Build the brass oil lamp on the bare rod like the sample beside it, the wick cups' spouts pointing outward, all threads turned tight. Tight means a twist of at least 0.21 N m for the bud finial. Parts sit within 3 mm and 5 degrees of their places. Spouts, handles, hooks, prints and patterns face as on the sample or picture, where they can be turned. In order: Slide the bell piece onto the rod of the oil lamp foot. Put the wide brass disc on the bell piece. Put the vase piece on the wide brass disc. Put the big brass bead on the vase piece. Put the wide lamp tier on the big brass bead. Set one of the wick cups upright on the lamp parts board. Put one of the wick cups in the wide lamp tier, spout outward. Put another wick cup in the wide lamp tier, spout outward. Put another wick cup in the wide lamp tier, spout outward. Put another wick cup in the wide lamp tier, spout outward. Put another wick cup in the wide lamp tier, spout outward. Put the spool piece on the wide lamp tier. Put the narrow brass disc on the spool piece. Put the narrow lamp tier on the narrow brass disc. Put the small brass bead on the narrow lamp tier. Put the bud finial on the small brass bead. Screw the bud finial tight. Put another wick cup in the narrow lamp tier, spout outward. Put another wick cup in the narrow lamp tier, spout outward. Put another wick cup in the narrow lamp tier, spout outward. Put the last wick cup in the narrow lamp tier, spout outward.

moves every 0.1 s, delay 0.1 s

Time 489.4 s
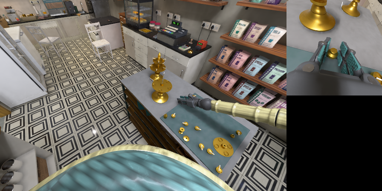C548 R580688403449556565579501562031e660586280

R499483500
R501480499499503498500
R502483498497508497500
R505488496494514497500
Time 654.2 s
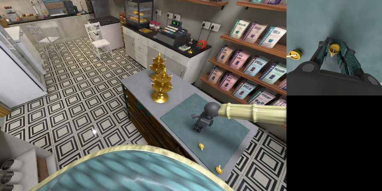C548 R596686337501600499556500583030e665557267

R491461509500505500500
R484459518500508500500
R477463526499511500500e487483518
R473468531499513500500e483487526
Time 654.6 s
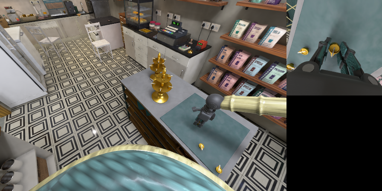C548 R591669343500600500563500578030e662549270

R471473533500515500500
R470475534501516500500
R469476534501515500500
R469476535500515500500
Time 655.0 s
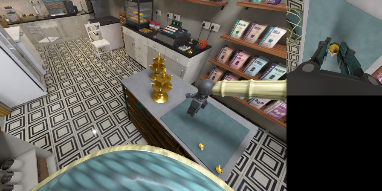C548 R578658357501600499579500561030e652543283

R470477535500516500500
R470477535501516500500
R470476535501515500500
R470476535500515500500
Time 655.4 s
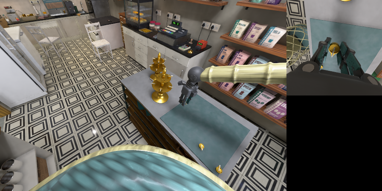C548 R565648372501600499591500541030e640538296

R470476535500516500500
R469476535501516500500
R470477534501515500500
R470477534501515500500e469495522
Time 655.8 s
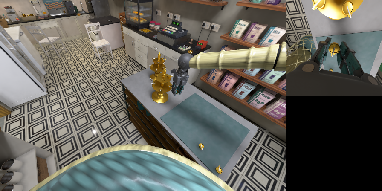C548 R552637387501600499598500519030e627533307

R470478535501515500500
R470480534500515500500
R473484532500514500500
R480491525501511500500
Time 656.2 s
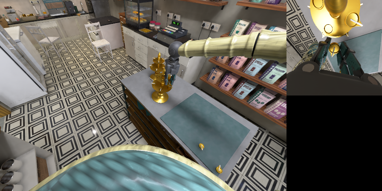C548 R539628402500600498600500496030e612532316

R487499518501507500500
R494506510
R499509504501501500500
R500505502
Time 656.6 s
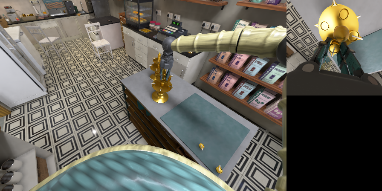C548 R535628409501600499599499487030e607534320

R500501500
hold
hold
hold
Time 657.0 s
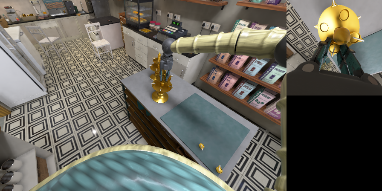C548 R535629409501600500599499487030e607534320

R500502500
R500503499
R500505499
R500505500
R500505500
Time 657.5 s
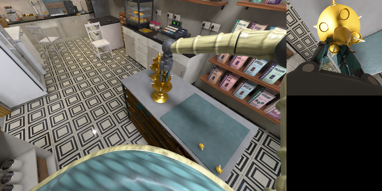C548 R535631409501600500599499487030e607535320

hold
hold
R499501500500500500510
R499501500500500500507
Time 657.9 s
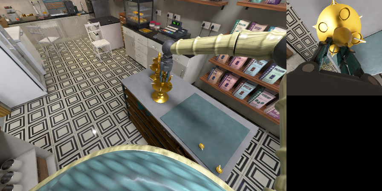C548 R535632409501600500599499487031e607535321

hold
hold
R500498499
R500491497
